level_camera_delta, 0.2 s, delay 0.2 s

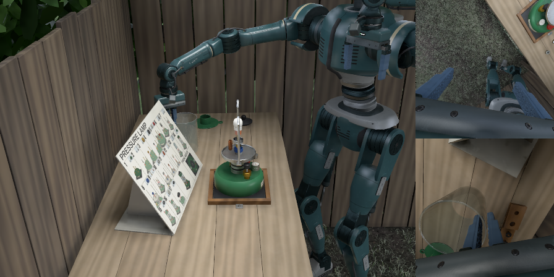R -172 752 1631, 0 100 0, -90 0 -44, 12. L 428 433 1251, 0 100 0, -55 0 84, 110. Base. Camera 881, -2 45 89, 100 4 0

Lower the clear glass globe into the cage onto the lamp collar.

R500503500501500501488 L500500500 B500500500
